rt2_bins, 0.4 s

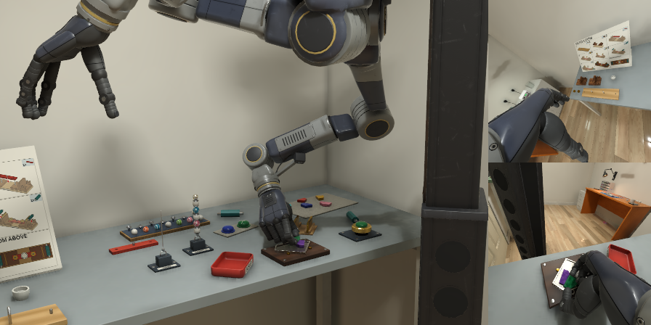R 229 -236 18, -44 -5 -90, -11 99 0, 13, tips 17 26 106, 18 65 108, 6 44 74, -10 40 66, -21 39 59. L 423 396 440, 0 0 -100, -100 0 0, 96, tips 15 12 123, 21 -106 124, 4 -106 125, -13 -107 122, -28 -104 102. Base. Camera -77 1244 586, 27 -93 -24, -96 -27 -3

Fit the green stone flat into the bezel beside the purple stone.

0 128 128 131 128 128 128 255 128 132 127 128 125 128 128 128 124 128 129 125 128 128 126 128 128 128 128 128 128 0 128 128 128 128 128 128 128 128 128 128 128 128 128 128 128 128 128 128
